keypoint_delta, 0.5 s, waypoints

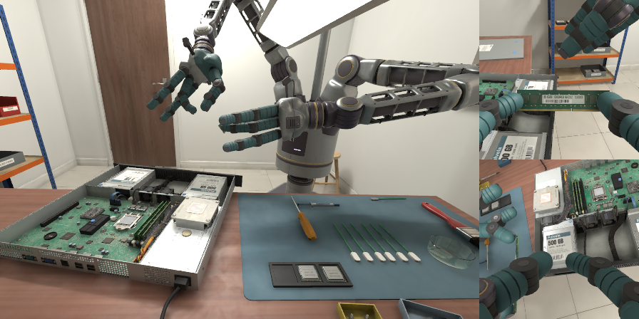R -132 92 731, 5 68 -73, -94 28 20, 16, tips 0 -23 232, 37 163 208, 0 21 234, -37 165 206. L -15 137 691, -98 15 11, 11 -1 99, 97, tips 0 65 232, 37 -146 221, 0 -60 234, -37 -146 221. Camera 358, 1 36 93, 100 -4 0

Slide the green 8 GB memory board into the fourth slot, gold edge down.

R515505498496502501505499499t500500500i500500500m500500500r500501500 L450540498499433488499432518t500497500i500500500m500504500r500500500
